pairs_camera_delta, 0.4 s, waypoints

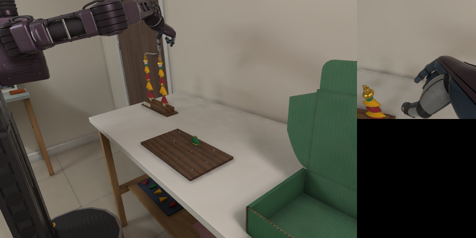R -55 -324 1094, -11 64 76, 92 -22 32, 26, tips 13 13 104, 13 66 105, 6 37 62, -9 34 55, -18 33 50. Base. Camera 458, -9 -92 -38

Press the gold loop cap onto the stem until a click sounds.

done
